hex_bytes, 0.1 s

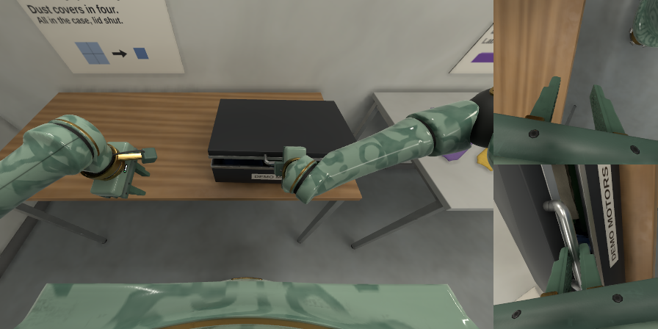R 118 455 330, 2 71 70, -2 70 -71, 12. L -270 419 241, 1 97 24, -3 24 -97, 40. Base. Head 0 54. Camera 627, 0 81 58, 100 0 0

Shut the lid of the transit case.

7FF8408307F9809800EA7800800800800800800A31800800800800800
